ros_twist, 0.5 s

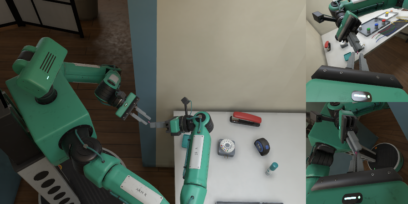R 364 -246 221, -65 67 -36, 68 30 -67, 1. L 353 -211 222, 41 -81 -41, -89 -26 -36, 14. Camera 32 -734 1214, 33 48 -82, 82 -57 -1

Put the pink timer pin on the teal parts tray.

right_twist: {linear: {x: 0.067, y: -0.091, z: -0.039}, angular: {x: -0.16, y: -0.16, z: -0.13}}
right_gripper: {position: 0.000}
left_twist: {linear: {x: -0.025, y: 0.076, z: 0.009}, angular: {x: 0.00, y: 0.00, z: 0.00}}
left_gripper: {position: 0.040}
